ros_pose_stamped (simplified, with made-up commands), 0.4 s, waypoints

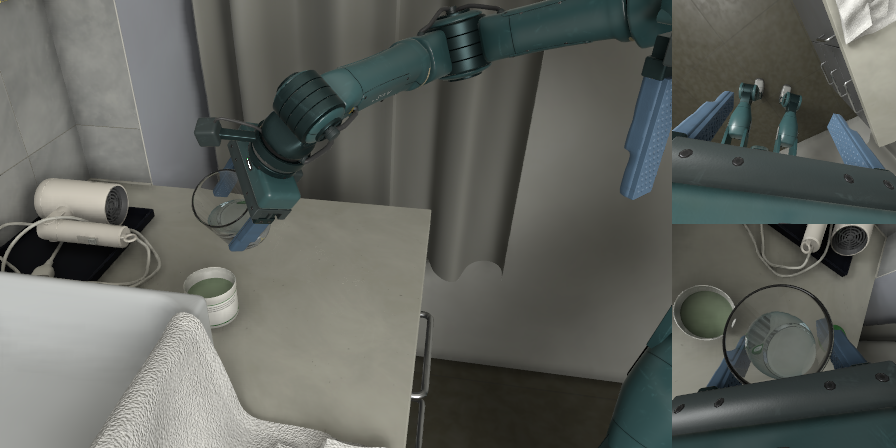R 504 -535 97, 30 -52 -80, -18 -86 48, 76. L 417 -20 321, 0 0 -100, 0 -100 0, 110. Camera 742 76 484, -47 -71 -53, -83 56 -1
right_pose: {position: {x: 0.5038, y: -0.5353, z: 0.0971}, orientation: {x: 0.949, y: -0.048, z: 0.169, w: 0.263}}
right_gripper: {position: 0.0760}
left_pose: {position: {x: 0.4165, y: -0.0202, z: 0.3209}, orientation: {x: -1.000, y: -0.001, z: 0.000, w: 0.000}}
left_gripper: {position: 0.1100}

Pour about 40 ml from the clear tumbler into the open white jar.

right_pose: {position: {x: 0.5059, y: -0.5318, z: 0.0852}, orientation: {x: 0.946, y: -0.027, z: 0.120, w: 0.301}}
right_gripper: {position: 0.0640}
left_pose: {position: {x: 0.4162, y: -0.0200, z: 0.3209}, orientation: {x: -1.000, y: 0.000, z: 0.000, w: 0.000}}
